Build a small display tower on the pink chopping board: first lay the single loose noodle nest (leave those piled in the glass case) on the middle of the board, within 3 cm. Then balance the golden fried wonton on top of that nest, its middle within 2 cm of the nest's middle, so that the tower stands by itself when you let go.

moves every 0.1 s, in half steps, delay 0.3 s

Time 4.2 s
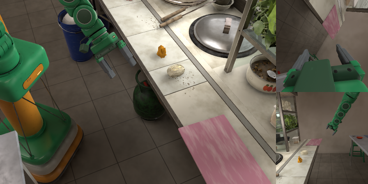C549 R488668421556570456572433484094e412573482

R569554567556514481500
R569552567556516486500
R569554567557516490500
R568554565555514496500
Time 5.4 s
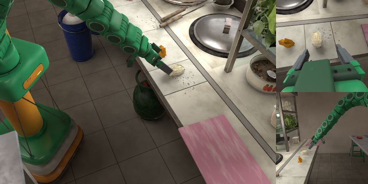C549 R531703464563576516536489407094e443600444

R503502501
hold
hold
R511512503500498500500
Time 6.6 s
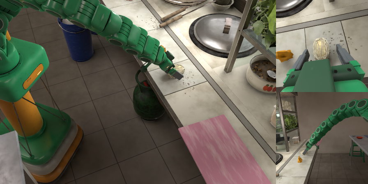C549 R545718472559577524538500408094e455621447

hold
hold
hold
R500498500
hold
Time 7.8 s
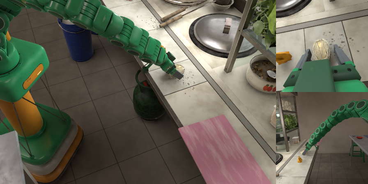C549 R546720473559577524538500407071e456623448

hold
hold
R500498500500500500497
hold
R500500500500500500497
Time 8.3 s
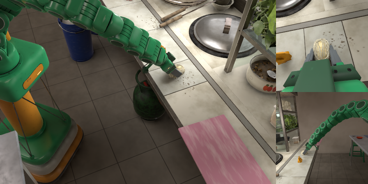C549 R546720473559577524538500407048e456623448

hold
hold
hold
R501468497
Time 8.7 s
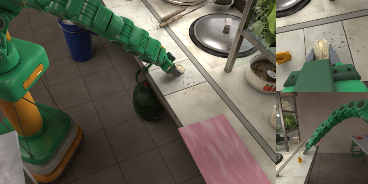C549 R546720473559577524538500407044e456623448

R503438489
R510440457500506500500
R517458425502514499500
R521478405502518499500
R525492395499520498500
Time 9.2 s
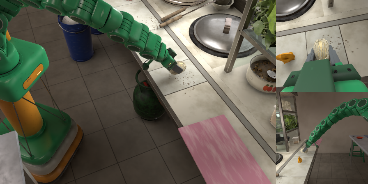C549 R546711471560577524537499407044e455618448

R526500393499520498500
R522504395500522500500
R524502394499524498500
R524500394499524498500
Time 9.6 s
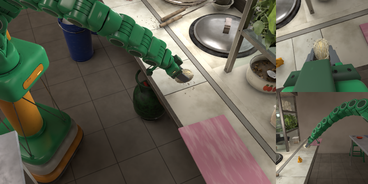C549 R551708450563576516525500403044e455616441

R524502394499524498500
R526502393499524498500
R523502396499524498500
R524500394499524498500
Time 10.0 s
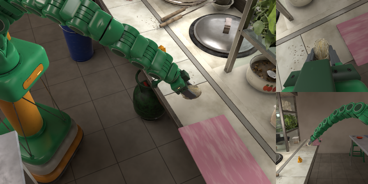C549 R556708427565576505508500400044e457620435

R525504395499524498500
R525500395498524497500
R522502399499522498500
R520502403499520498500
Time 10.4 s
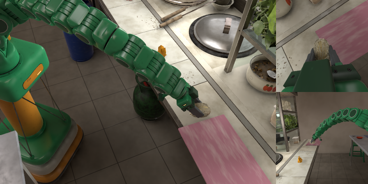C549 R561709403565576494491500400044e462627432

R519504413499516498500
R518500420498514497500
R517502425499512498500
R517504430499510498500
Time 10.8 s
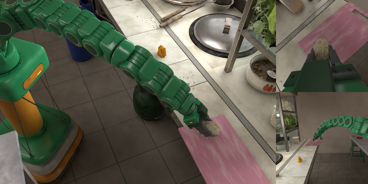C549 R566709382564575484476500403044e469637429

R514500441499508498500
R508500463
hold
hold
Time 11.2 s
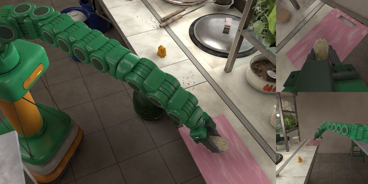C549 R570710366562575478467500405044e474650422

hold
R516510495
R531524489
R529532490
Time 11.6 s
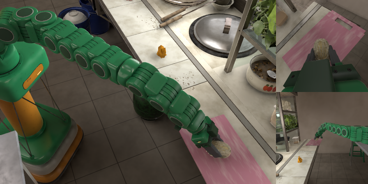C549 R570710363562575478466500406044e475654419

R519528493
R511524496
R505516497e502500492
R501508497e500488496
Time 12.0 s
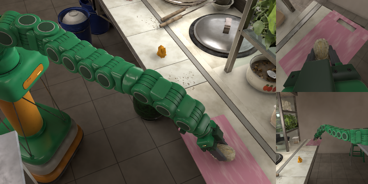C549 R576715361562575477466499406044e477663415

R501502502e500492500
Re500498500
hold
R500500500500500500526
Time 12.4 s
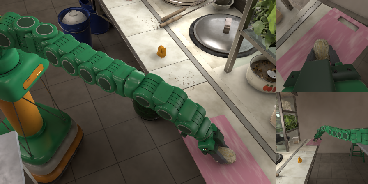C549 R577718361562575477466500406044e478665413

hold
hold
hold
hold
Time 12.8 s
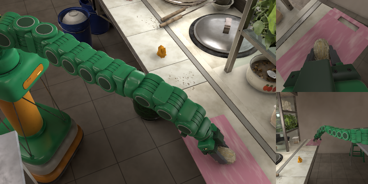C549 R577718361562575477466500406054e478665413

hold
R486480504500500500524
R470462508
R462454515e479416528
R461452516e475430528
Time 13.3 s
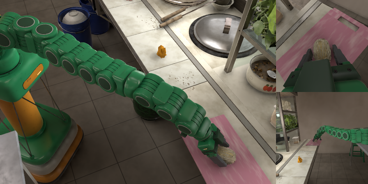C549 R576718361562575477466499406070e478665413

R459454517e473434525
R459450517
R460464530
R464470546
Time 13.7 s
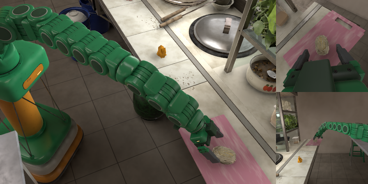C549 R568708364563574478467500406094e473649418

R467480559
R469488566
R473492573
R474500580
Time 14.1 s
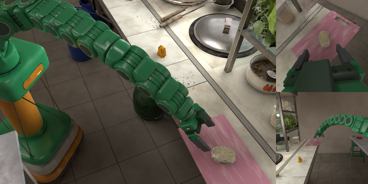C549 R560701372563574478467500406094e466633423

R475504581499500503500e467480542
R476500579e464478530
R477502576e466482525
R478504570501498502500e470482513
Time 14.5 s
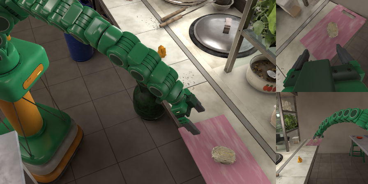C549 R554701389563575478467500406094e458626432

R480504565e472478500
R481502567e475476493
R478502570e476478495
R476502574501498502500e478480499
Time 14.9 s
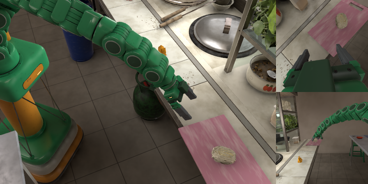C549 R550701405562575479468500405094e450622438

R474504582e481482504
R471504593e485480511
R469504601501498502500e492476518
R468504604e501470530
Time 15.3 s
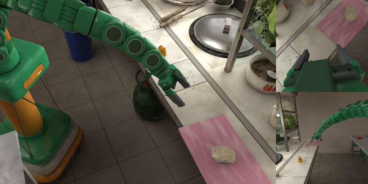C549 R545702422563575479469500405094e445618438

R469506601e510464541
R467508602502498503500e510470550
R467508602e510474557
R469506601e508478562
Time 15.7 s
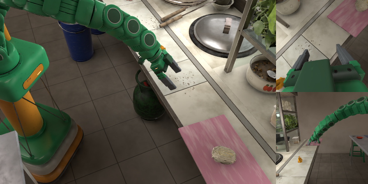C549 R539702445563575480470500405094e443614442

R467508602499498503500
R470506600
R470506603
R469506606501500502500
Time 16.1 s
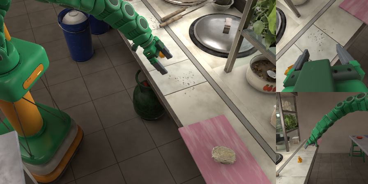C549 R532703468563576481471500404094e444608455

R470504603501500502500
R470504603501498502500
R474504594
R480504577
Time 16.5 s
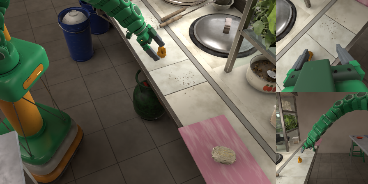C549 R525704490562576481471500404094e444607469

R488502546
R495500519
hold
hold
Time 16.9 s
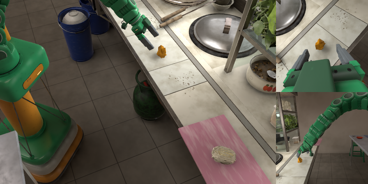C549 R520705509562577482472500404094e444607484

R511520496
R524540493500498500500e520534502
R532546491
R534546492
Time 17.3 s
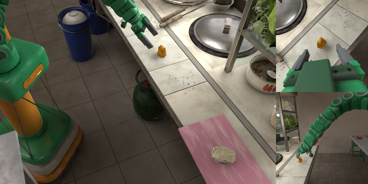C549 R520705510562577482472500404094e444607486

R528544493
R525536495
R520524495
R515518494
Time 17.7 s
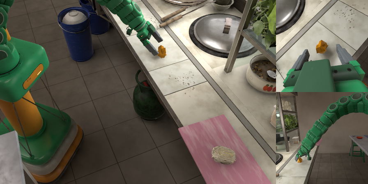C549 R527715508561577482473500404094e450614488

R507510496500498500500
hold
hold
hold
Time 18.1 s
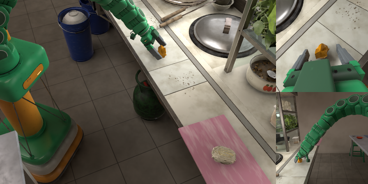C549 R531720507562577482473500404094e453619490

hold
R498500501500500500460
R500500500500500500460
R500500500500500500460
R500500500500500500472
hold
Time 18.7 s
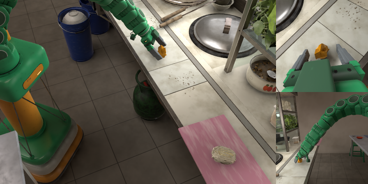C549 R531721507562577483473500404093e453619490

hold
hold
hold
R500498500500500500497
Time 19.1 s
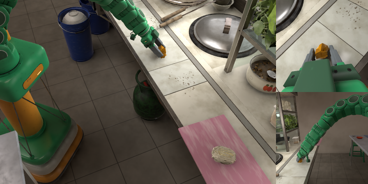C549 R531721507562577483473500404050e453619490

hold
R500500500500500500497
hold
hold
hold
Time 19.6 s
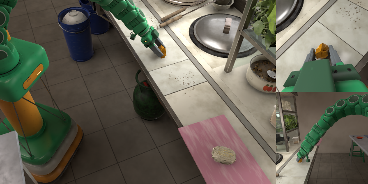C549 R531721507562577483473500404048e453619490

R500464500
R501432495
R509424467
R517432434500502500500
R524454410
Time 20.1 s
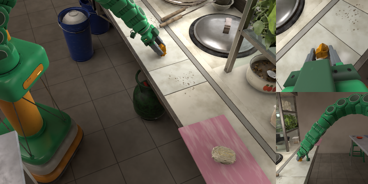C549 R531716507562577483473500404046e453617490

R526480397500502500500
R528494393
R527496392499502498500
R527498392e501512430
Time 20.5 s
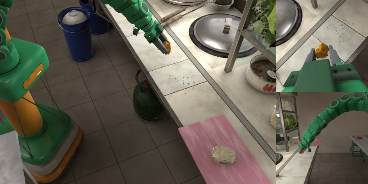C549 R535704492562577482472500404046e450608480

R530496392e501512434
R529494391499502498500
R527496392
R529496395499502498500
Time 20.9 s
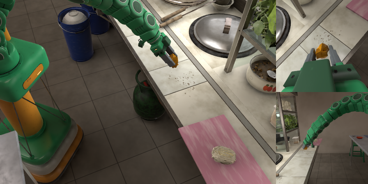C549 R541703468562576482472500404046e451609465

R531494394
R528498393
R528498396499502498500
R529494398
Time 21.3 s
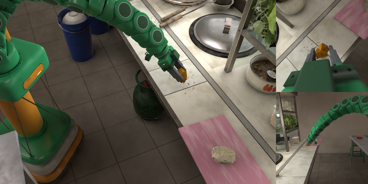C549 R548702445562576481470500405046e453610453

R528496401
R527500403500502500500
R529496402
R528498401499502498500
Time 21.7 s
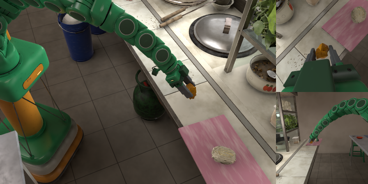C549 R554702422562576480469500405046e457612443

R528498396
R528498393
R530498397499502498500
R530496404
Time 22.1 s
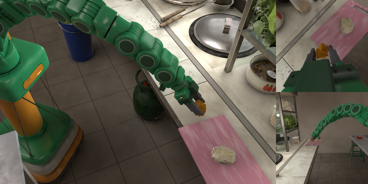C549 R560702400562575479468500405046e462617435

R527502411
R525500419
R521500428
R517500437
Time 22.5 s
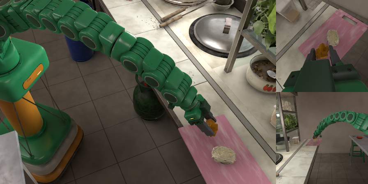C549 R566701378562575478467500406046e468627425

R510498466e511542482
R504502491
hold
hold
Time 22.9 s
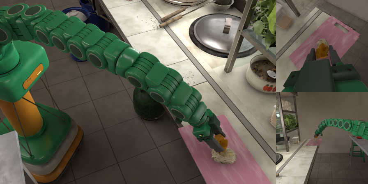C549 R570701363562575478467499406046e473640417

hold
hold
R517510497
R531522494e521556485
R531530494e517554478
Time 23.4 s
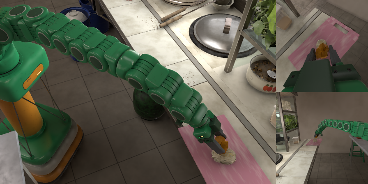C549 R570701362562575478467500406046e473642416

R522528494502500499500e511546480
R512524497e506536490
R503520498
R502506499
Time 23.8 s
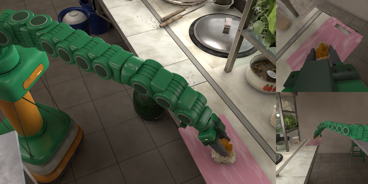C549 R575705361562575477466499406046e477651414

hold
hold
hold
R500500500500500500526
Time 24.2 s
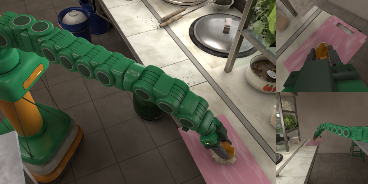C549 R577709361562575478466500406047e478656412

hold
hold
R500498500
hold
hold
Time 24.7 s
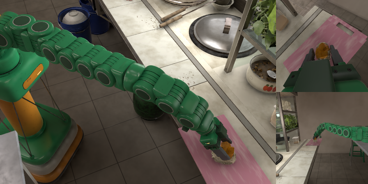C549 R577709361562575478466500406062e478657412

R494490501
R482478506
R473468509
R463460512502500503500
R458448515501500506500
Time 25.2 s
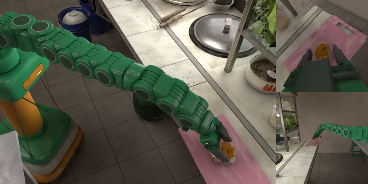C549 R576708361562575478466500406072e477655412

R451448519504500514500
R446446518508500521500
R449448516510502524500
R457458513508502521500
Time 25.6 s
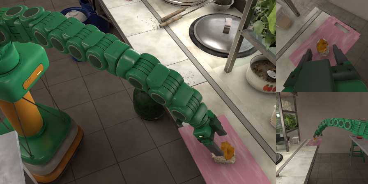C549 R569699364562576478467500406072e472636415

R471474510505500516500
R486488504
hold
hold
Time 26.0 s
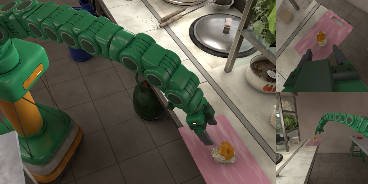C549 R559689367550585482466500406072e469624416

hold
hold
hold
hold
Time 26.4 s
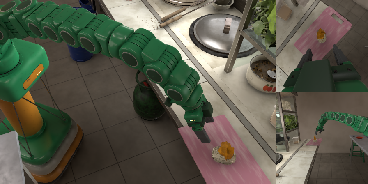C549 R557687368547587483466500406072e469623417

hold
hold
hold
hold
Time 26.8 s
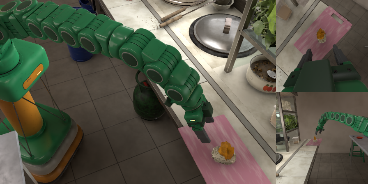C549 R557687368547587483466500406072e469623417

hold
hold
hold
hold
